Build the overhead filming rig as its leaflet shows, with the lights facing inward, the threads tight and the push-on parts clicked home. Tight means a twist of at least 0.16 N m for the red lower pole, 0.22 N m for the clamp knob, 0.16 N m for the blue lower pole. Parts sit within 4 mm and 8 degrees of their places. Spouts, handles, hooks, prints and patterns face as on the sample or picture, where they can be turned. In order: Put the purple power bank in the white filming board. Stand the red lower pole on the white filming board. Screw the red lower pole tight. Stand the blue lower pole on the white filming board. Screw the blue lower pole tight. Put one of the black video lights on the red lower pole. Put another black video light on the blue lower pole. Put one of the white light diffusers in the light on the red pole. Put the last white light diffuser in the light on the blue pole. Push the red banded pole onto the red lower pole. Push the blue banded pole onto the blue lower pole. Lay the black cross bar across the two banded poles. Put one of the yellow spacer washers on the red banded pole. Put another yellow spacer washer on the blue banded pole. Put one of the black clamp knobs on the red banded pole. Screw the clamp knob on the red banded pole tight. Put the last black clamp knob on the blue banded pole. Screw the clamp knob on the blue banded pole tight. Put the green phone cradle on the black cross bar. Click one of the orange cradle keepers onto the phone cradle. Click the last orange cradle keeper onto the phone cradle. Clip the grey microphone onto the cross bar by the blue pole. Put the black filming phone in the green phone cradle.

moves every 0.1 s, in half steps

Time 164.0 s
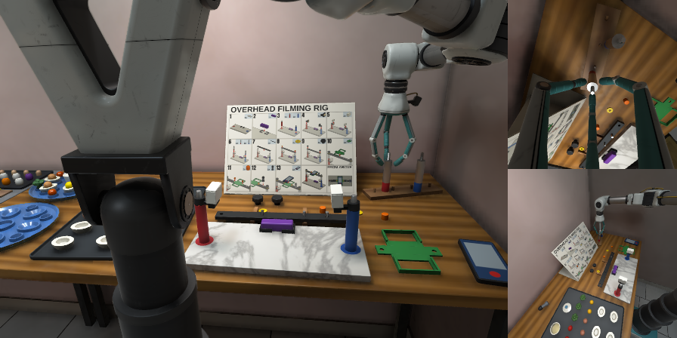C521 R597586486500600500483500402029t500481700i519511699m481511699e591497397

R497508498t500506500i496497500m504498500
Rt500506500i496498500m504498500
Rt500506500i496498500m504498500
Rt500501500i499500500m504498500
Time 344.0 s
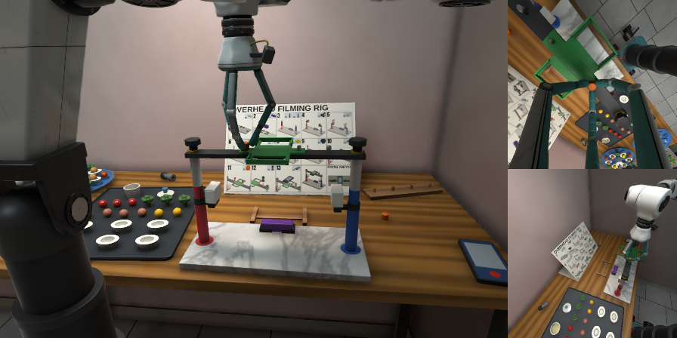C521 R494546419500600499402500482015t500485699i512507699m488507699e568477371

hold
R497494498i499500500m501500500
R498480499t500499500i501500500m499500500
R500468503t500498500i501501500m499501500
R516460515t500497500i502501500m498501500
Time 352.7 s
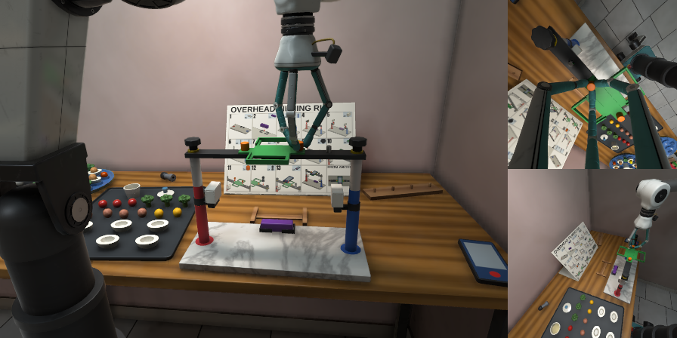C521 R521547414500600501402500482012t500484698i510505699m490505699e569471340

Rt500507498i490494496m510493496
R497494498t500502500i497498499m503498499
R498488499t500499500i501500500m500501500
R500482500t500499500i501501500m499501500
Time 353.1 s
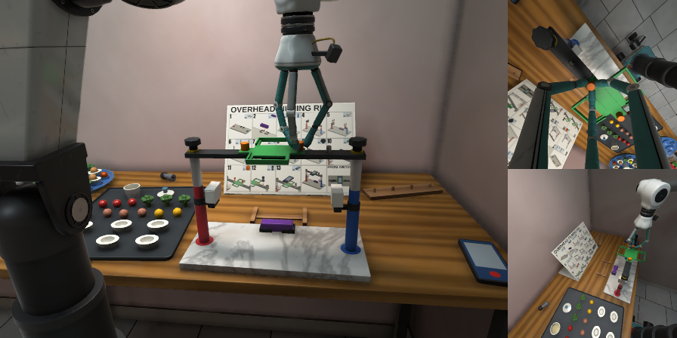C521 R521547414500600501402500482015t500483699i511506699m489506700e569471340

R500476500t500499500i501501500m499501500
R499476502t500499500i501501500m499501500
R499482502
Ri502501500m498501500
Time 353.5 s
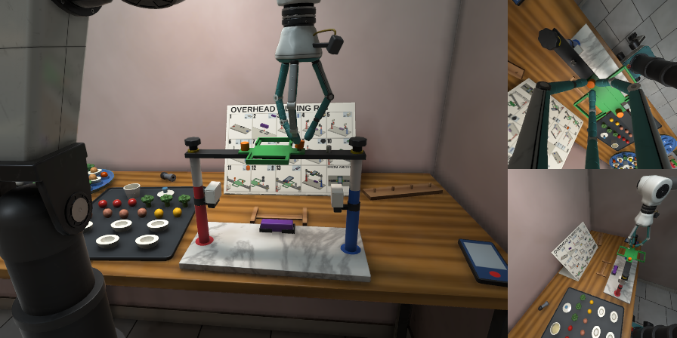C521 R521543414500600501402500482018t500482699i512507700m488507700e569470340

Ri503502500m496502500
Rt500501501i503502500
hold
hold
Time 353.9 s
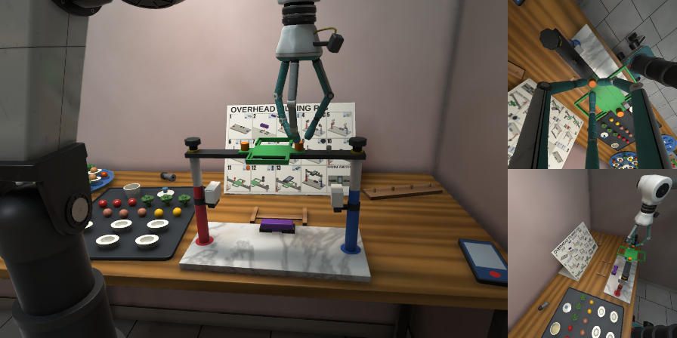C521 R521543414500600501402500482023t500482700i516509700m484509700e569470340

R497498498499500502500t500504500i495498500m505497500
R496500495497500500500t500506500
R496502495t500506500i495497500m505497500
Rt500506500i496497500m505497500
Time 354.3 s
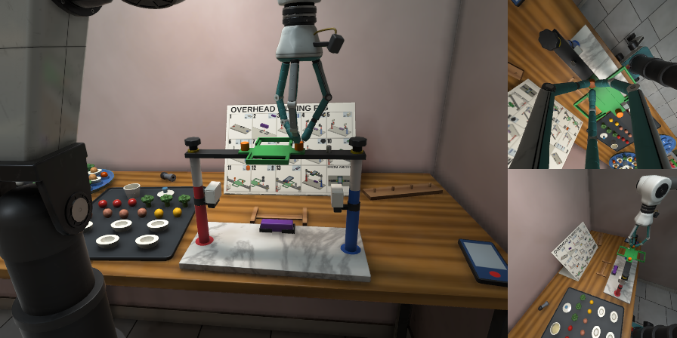C521 R521543414500600499402500482012t500488700i511507700m489506700e569470340

Rt500506500i496497500m505497500
R496500499t500506500i495497500m505497500
Rt500505500i495497500m505497500
R498502499t500501500i499499500m501499500
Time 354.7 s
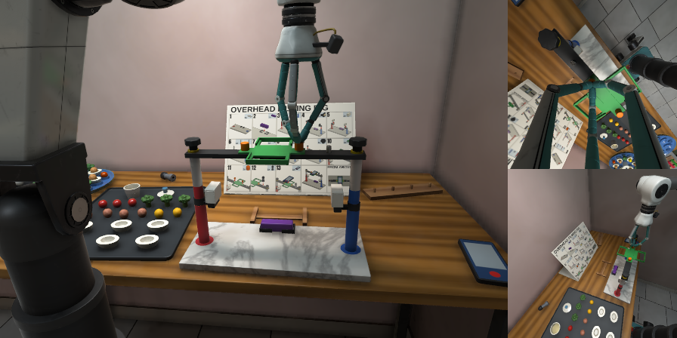C521 R521543414500600499402500482000t500494700i506503700m494503700e569471340

R498508499t500512495i486492494m514492494
R498514499t500522490i474485486m527485486
R498520499t500529486i465480479m535480479
R500526497i467480480m534480480
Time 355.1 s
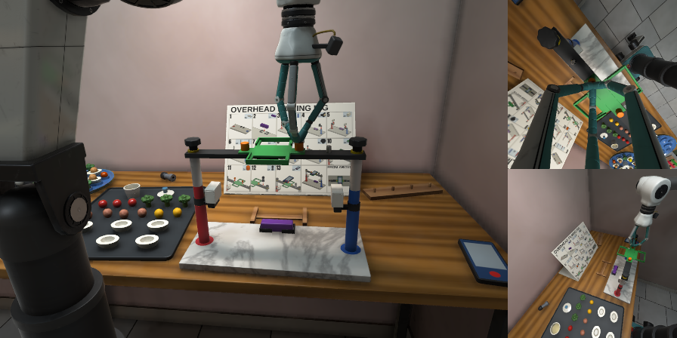C521 R521544414500600500402500482000t500497698i504503699m496503699e569470340

R499530494i467480481
R501534496t500526488
R501536496
R501538496
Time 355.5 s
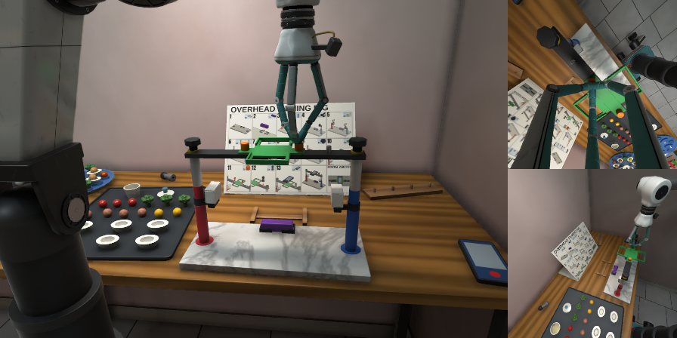C521 R521544414500600501402500482000t500497698i504503698m496503698e569470340

hold
Ri468481482
hold
hold
R501522496t500523490i472483485m530482484
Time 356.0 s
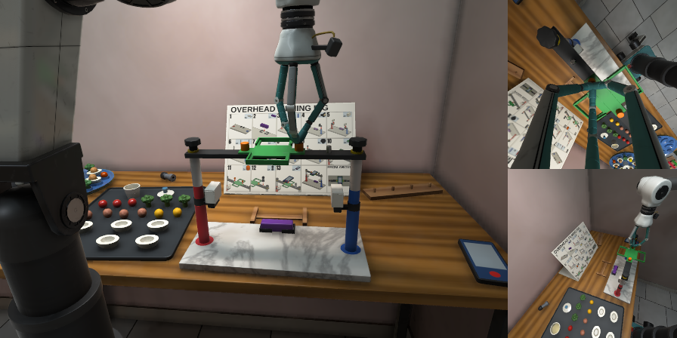C521 R521544414500600501402500482000t500497698i504503698m496503698e569470340

R501506496t500508496i487492493m514491493
R501500496t500491501i506502500m495502500
R501494496t500485502i512506502m488506502
R500498497i511506502m489506502
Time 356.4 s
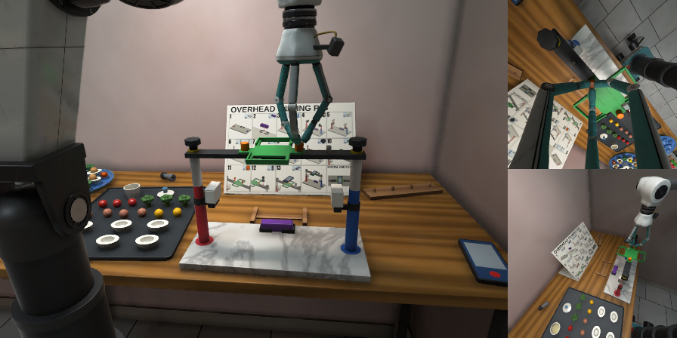C521 R521544414500600499402499482015t500485699i512507699m488507699e569470340

R497504498t500492501
R494510498t500498500
R494514498
hold
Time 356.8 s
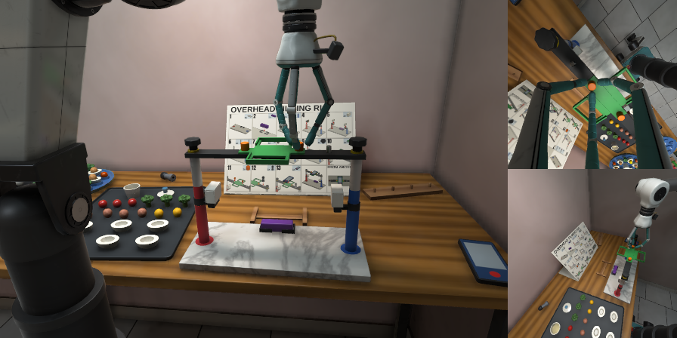C521 R521546414500600499402500482024t500481700i516509699m484509700e569471340

hold
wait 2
R497500498t500505500i496498500m505498500
R497502498
Rt500505500i496498500m504498500
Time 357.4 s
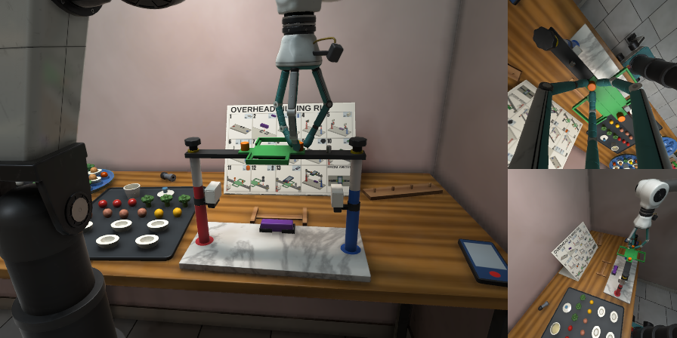C521 R521547414500600499402500482017t500485700i513508699m487508700e569471340

R497502498t500501499i499499499m501499499
R497500498
R497498498
R497494498
R497490498
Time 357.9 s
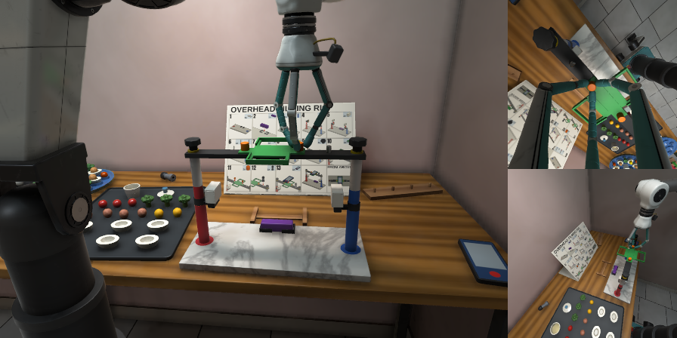C521 R521547414500600499402500482016t500485699i512507699m487507699e569471340

hold
hold
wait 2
R497496500
R497494500t500499500m499500500
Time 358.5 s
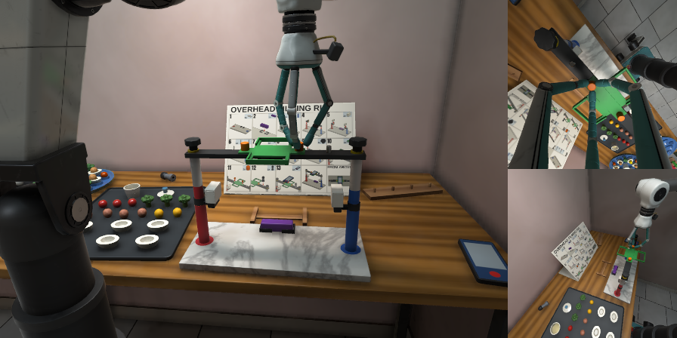C521 R521546414500600499402500482016t500485699i512507699m487507699e569471340

R497482500i501501500
R494470501t500498500i502501500m498501500
R486462515i503502500m498502500
R478462533t500498500
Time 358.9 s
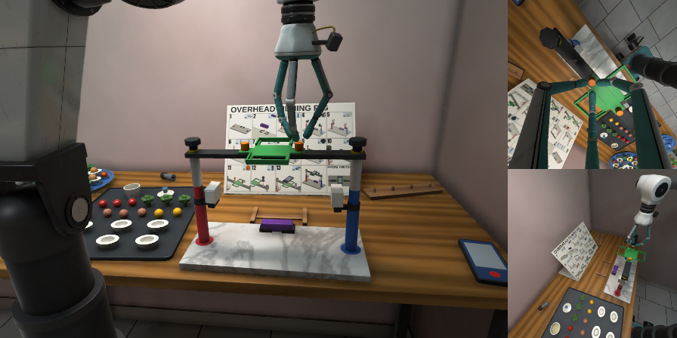C521 R520542415500600499402500482021t500483699i514508699m485509699e569471341

R461472563i502501500m499501500
R449486589i501501501
R439494602
R439498602m499500500
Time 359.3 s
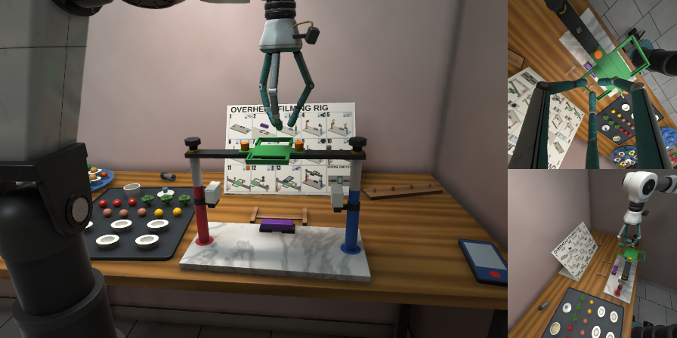C521 R513539430499600499402499482024t500482699i516509699m485509699e569476361

R448498581
R463498557
R479496529
hold
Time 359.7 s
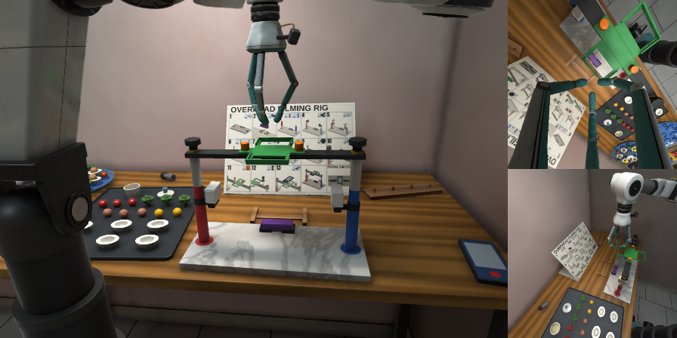C521 R507539440500600499402500482024t500482699i516509700m484509699e566480376

hold
hold
B500500501
B503500510
B507499526
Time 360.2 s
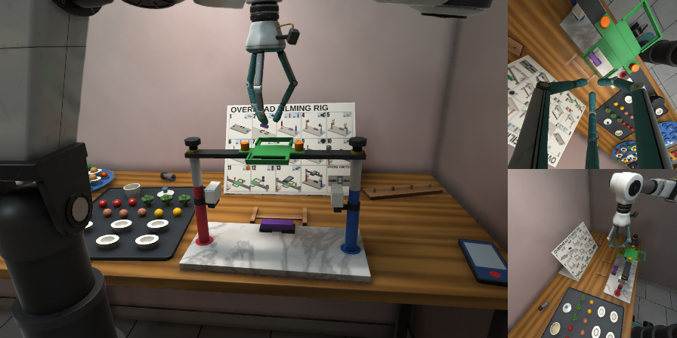C521 R506539441500600499402500481024t500482699i516509700m484509699e566480379

B512498543
B515498556
B517499562
B517499561
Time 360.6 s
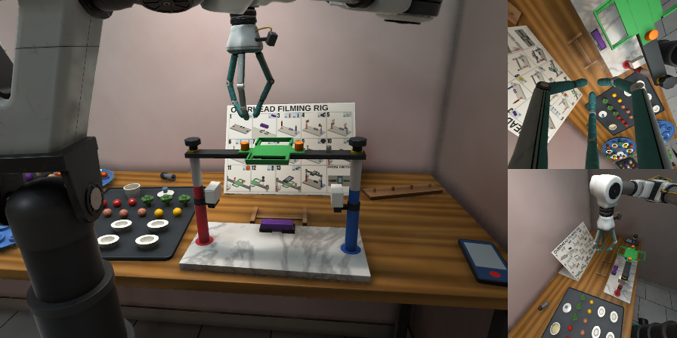C521 R493539460500600499406499466024t500482699i516509700m484509699e561480407

B515499554
B511499541
B507499524
hold
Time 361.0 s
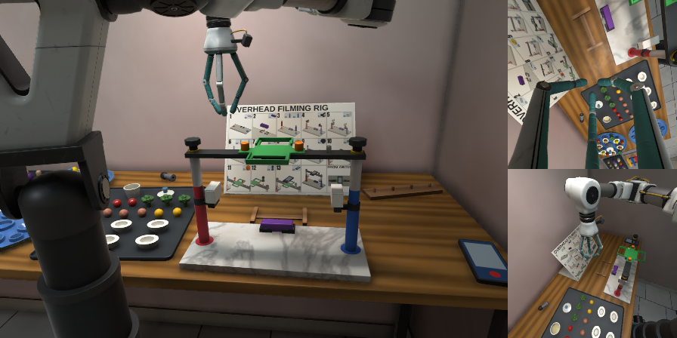C521 R479539473500600499411500454024t500482699i516509700m484509699e555480429

hold
hold
hold
hold
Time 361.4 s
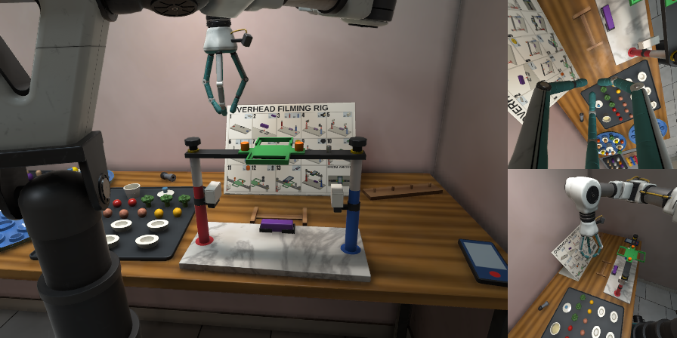C521 R480539472500600499411500454024t500482699i516509700m484509699e555480429

hold
hold
R483496502500486500500t500494500i505503500m495503500
R463494513500466500500t500489500i510505500m490506500
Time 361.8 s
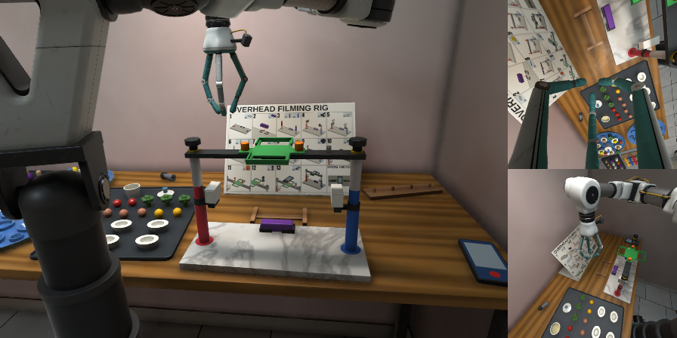C521 R479539473500600499413499451031t500478699i519511700m481511699e554480429

R428494526501434498500t500488500i511506500m489506500
R399496539501404498500
R378498547501384498500
R369502552501372498500
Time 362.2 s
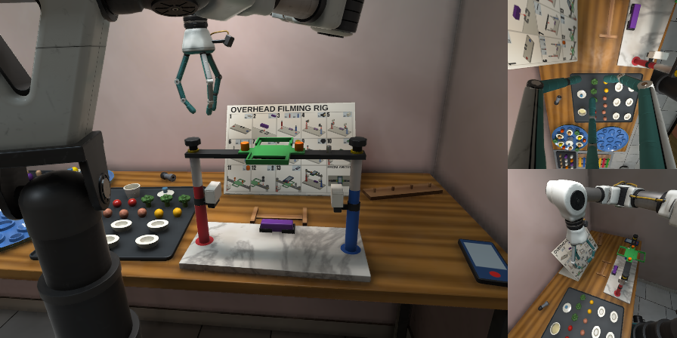C521 R462539480501600499452500412051t500468699i528516700m472516699e543483444

R371508556503368500500e394508589
R376516560503366500500
R387526565503366500500
R394536569501364498500
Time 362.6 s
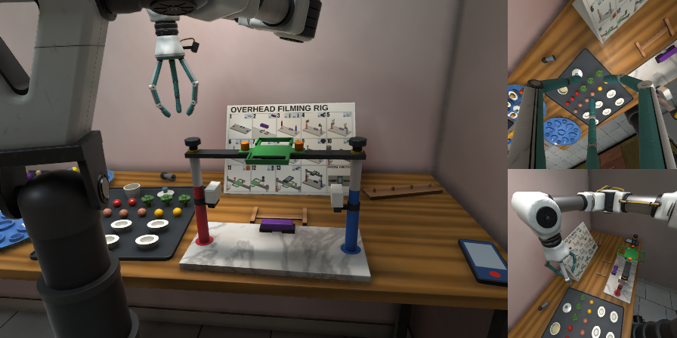C521 R444542490502600500519500402052t500468699i528516700m472516699e524485459

R404546576502364497500
R410554580502364497500
R420562585501364496500
R427572588500364497500
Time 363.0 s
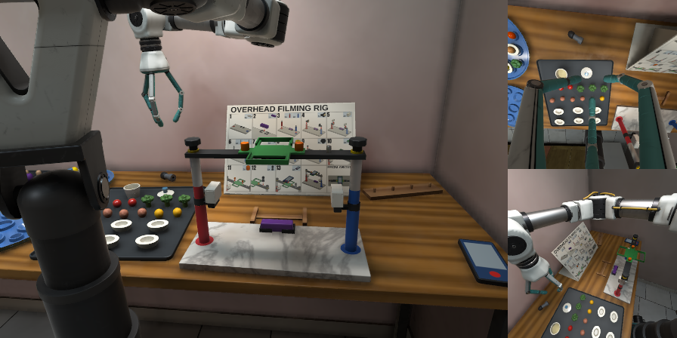C521 R427552506503600501589498454052t500468699i528516700m472516699e507487467

R438580591500366497500
R445588591500366497500
R449594589501366496500
R453598587501366496500
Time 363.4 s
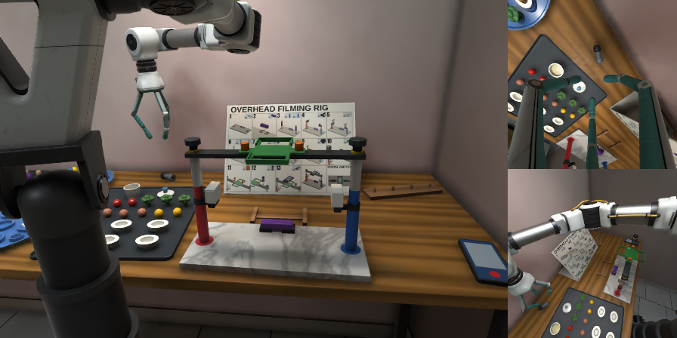C521 R418568522504600502595496530052t500468699i528516700m472516699e491490471

R456604579501366496500
R462612571499366494500
R469620559499366494500
R477620545499374494500
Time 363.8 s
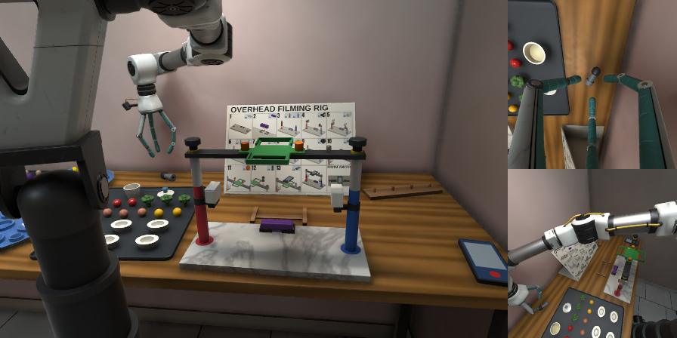C521 R411587535504600503546495589052t500468699i528516700m472516699e474496472

R485602526501398496500
R493574512501426496500
R498542503501458498500
hold
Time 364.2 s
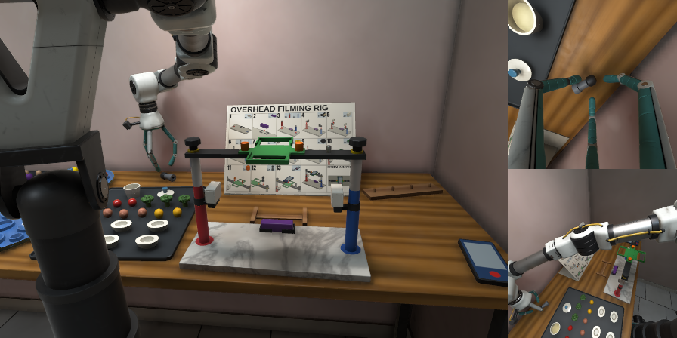C521 R410600538505600505506495600052t500468699i528516700m472516699e464502469

hold
hold
hold
R502508497501502498500t500502500i497498500m502499500
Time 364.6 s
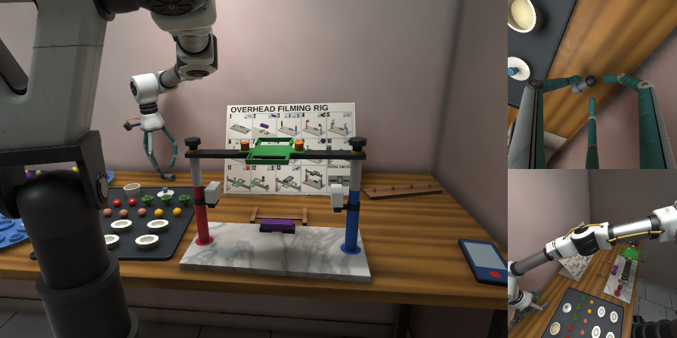C521 R410600538504600505505495600052t500468699i528516700m472516699e464502469

R505520494501504498500t500504500i495497500m504498500
R505532494t500504500m504498500
R504538495502504501500t500504500i495497500m504498500
R502534497t500504500i495497500m504498500
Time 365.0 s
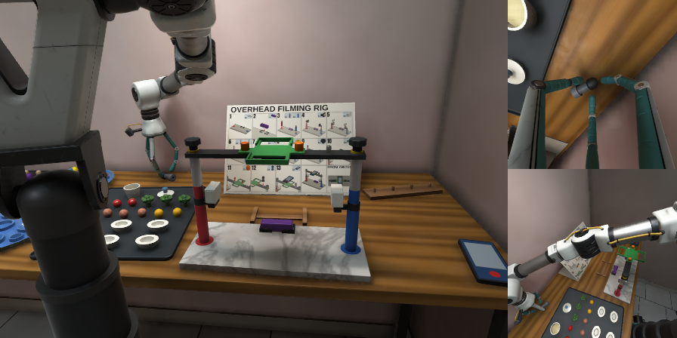C521 R411606537505600506507494600039t500473699i521512700m477513699e463504468

R501526496t500504500i495497500m504498500
Rt500504500i495497500m504498500
R500504497t500504500i495497500m504498500
Rt500504500i495497500m504498500
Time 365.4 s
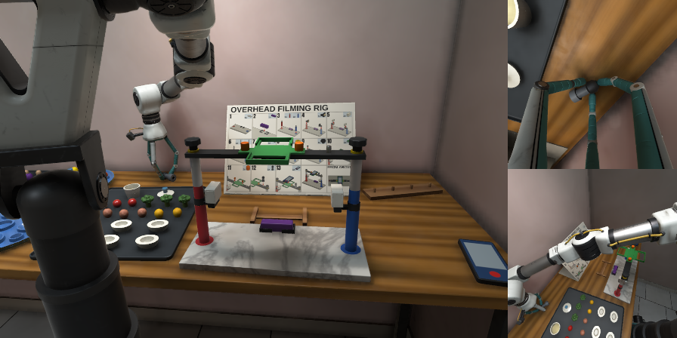C521 R412609537505600506508494600027t500479699i515509700m482511699e462506468

Rt500504501i495497500m504498501
Rt500499500i498499499m501500500
Rt500504498i493496497m506496497
Rt500508497i488493495m511493495
Rt500511497i486492495m514492495
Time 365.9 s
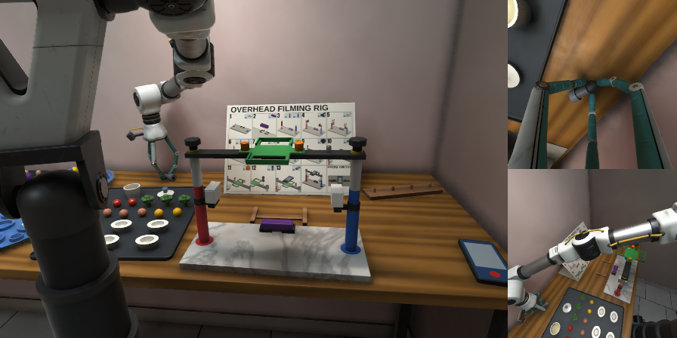C521 R412609537505600506508494600024t500480699i514508699m483509699e462506468

R498496496t500508498i488494496m511495497
Rt500506499i491495497m509496498
hold
Rt500506498i491494497
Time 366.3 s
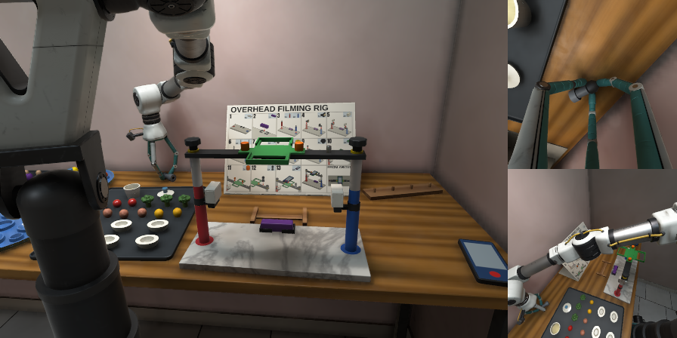C521 R412609537505600506508494600024t500480699i514508699m483509699e462506468

hold
R500494497
R500486497
R504472495
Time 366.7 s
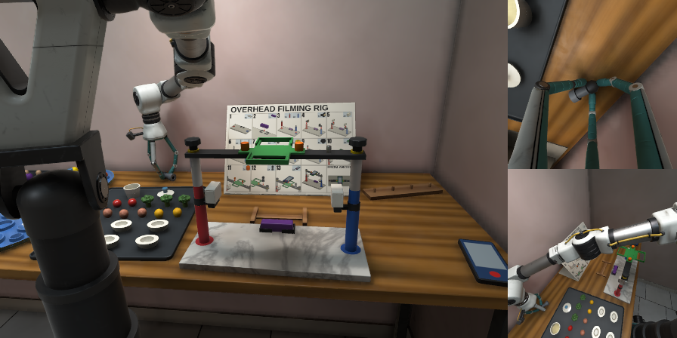C521 R412608537505600506508494600024t500480699i514508699m483510699e463506468

R518462486
R539456474
R564454460
R583452449497500500500
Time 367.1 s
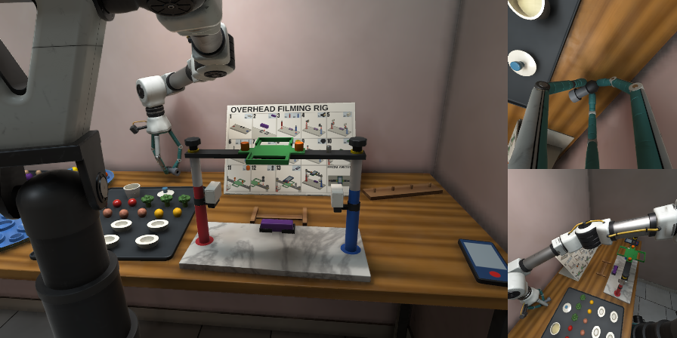C521 R419601533505600506508493599024t500480699i514508699m483510699e475503469

R592450444
R594450440t500507498i489494496m511495496
R590452442497500500500t500508498i488493496m512494496
R583456445t500509497i486492495m513493495
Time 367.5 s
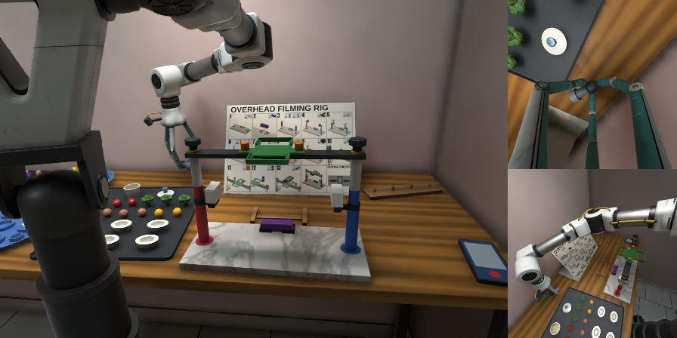C521 R435593523504600506508494600023t500480699i514508699m484509699e498499467

R567466457497500500500t500508498i489493496m511494496
R545474469t500506499i491494497m509496497
R523484482
R509492492
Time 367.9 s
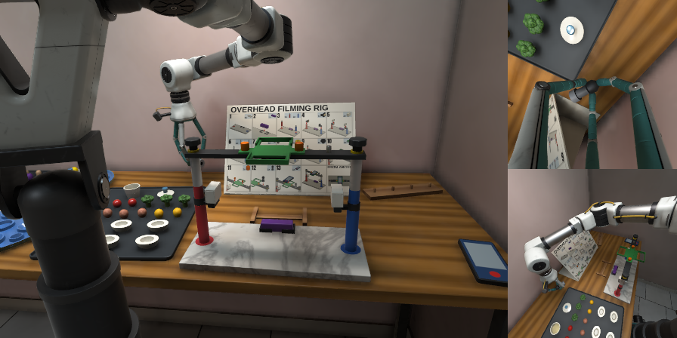C521 R442589519503600505508495600024t500480699i514507699m484510699e510496464

hold
hold
B500501499
B497506490
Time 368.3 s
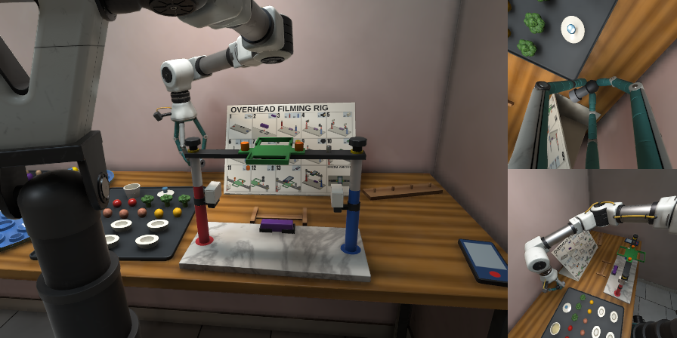C521 R443589518504600504508495600024t500480699i514507699m484510699e510496464

B491515474
B485526457
B481535445
B479539438
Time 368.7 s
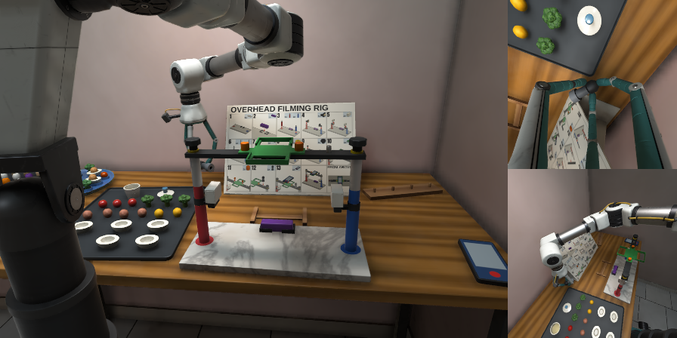C521 R454589506504600504522495597024t500480699i514507699m484510699e511496446

B479537439
Ri490495497m508495497 B482532447
B487523460
B493512478
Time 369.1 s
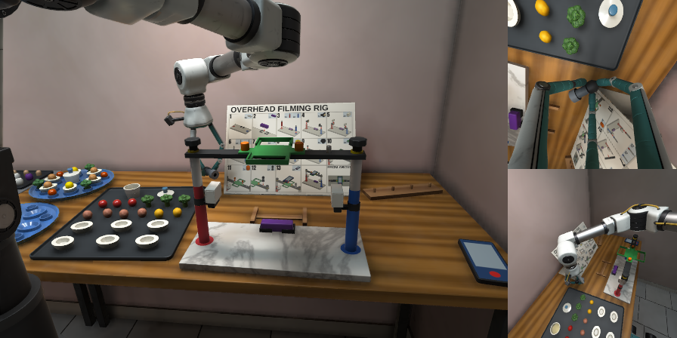C521 R460589491505600503536495593024t500480699i514508700m483509699e510496422

hold
hold
hold
hold
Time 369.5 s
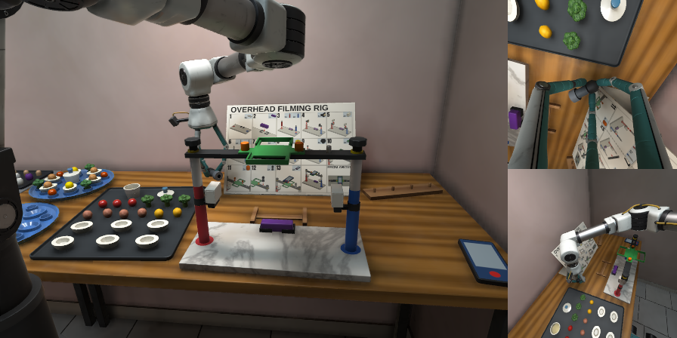C521 R463590491505600503536495593024t500480699i514508700m483509699e511496419

hold
hold
hold
hold
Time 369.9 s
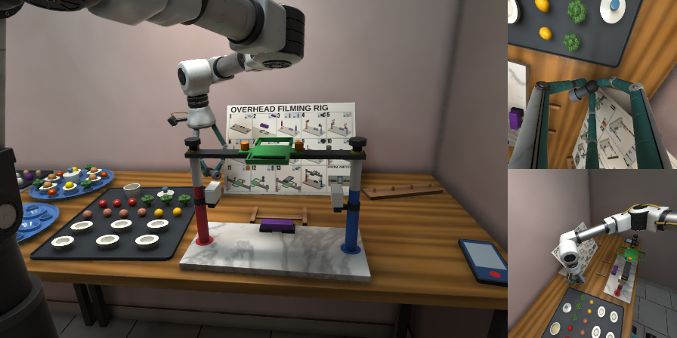C521 R461589492505600503536495593024t500480699i514508700m483509699e510496420

hold
hold
R500482497502512504500
R500462497504526508500
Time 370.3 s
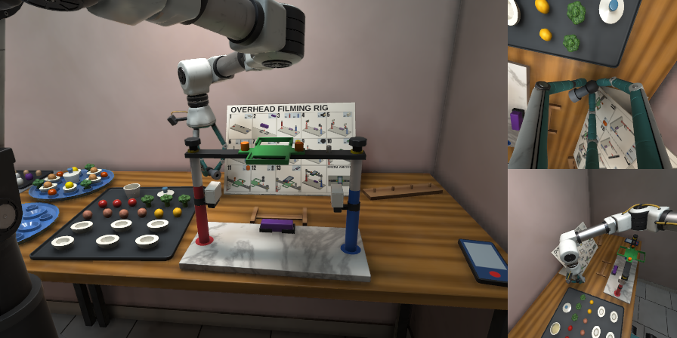C521 R461588492504600504539495592024t500480699i514508700m483509699e511496420

R502434494508554516500
R504412491509580524500
R509400484507598530500
R511394478504608535500
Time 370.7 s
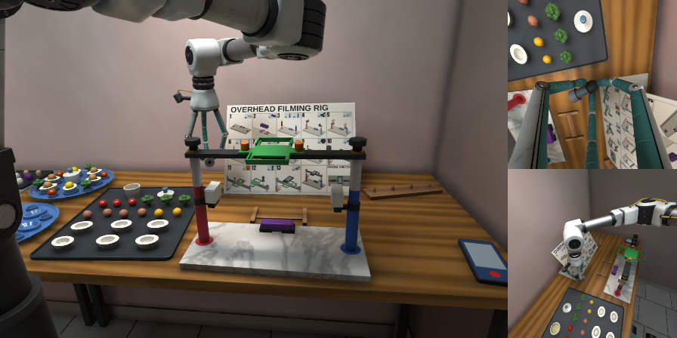C521 R462574490493599509576499564024t500480699i514508700m483509699e519493413

R517396470500610540500
R520400463496610542500
R525406453491610546500
R527412447487608548500
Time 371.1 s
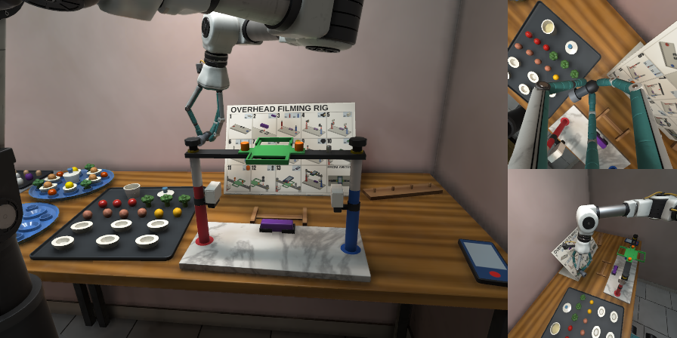C521 R465557485477596518597523505024t500480699i514508700m483509699e530490400

R530416440483606550500
R533422432477604551500
R539424424473602553500
R541430418469600555500
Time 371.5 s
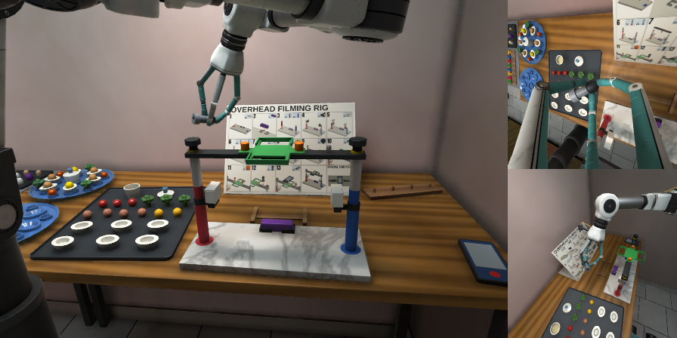C521 R470544474462589526571546446024t500480699i514508700m483509699e540486381

R543432415466598557500
R544434411460594560500t500507498i490494496m510496497
R546436412456592562500
R547438413455588564500t500508498i489493496m511495497
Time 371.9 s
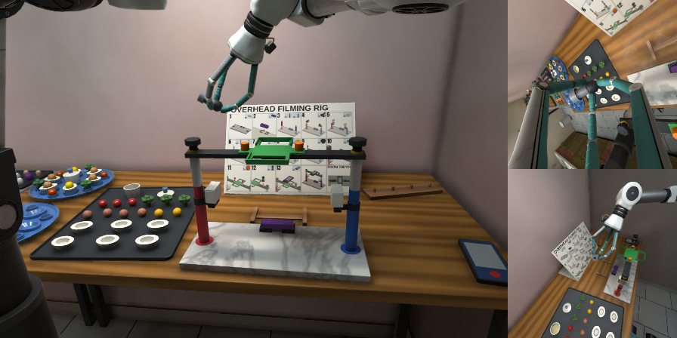C521 R477532459448579532513544411024t500480699i514508699m484510699e546479356

R549442414451586566500t500507498i490494496m509495497
R554448418448582566500e492432360
R560454420443578567500
R564460423442574569500t500506498i491494497m509496497
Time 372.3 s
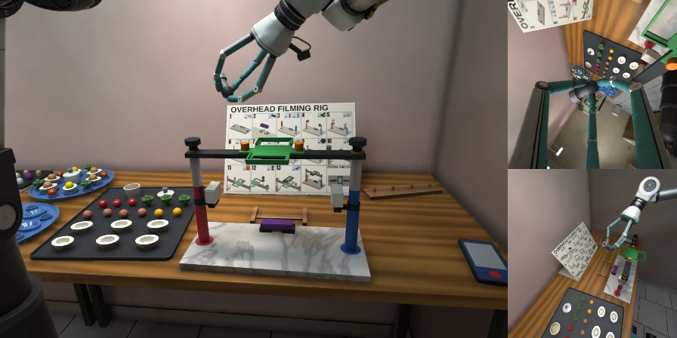C521 R486523445436567538456509411024t500481699i514508699m484510699e546468332

R570468425438570571500
R575472429436566572500
R582478434432562574500
R588484436431558576500
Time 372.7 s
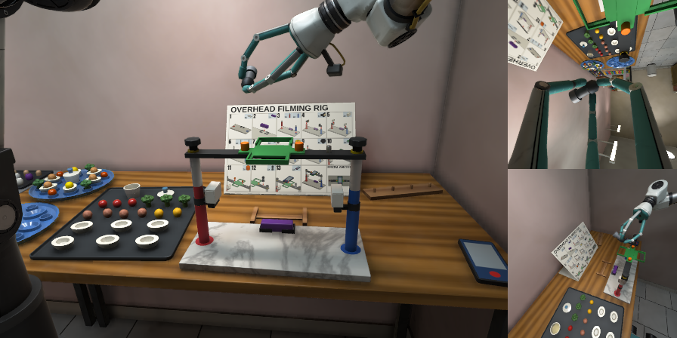C521 R499518434426552543434454441024t500480699i514508700m484510699e541459317

R591490438428554576500e486478472
R595496439427550575500e492486487
R597502443424544576500
R596506444423538577500
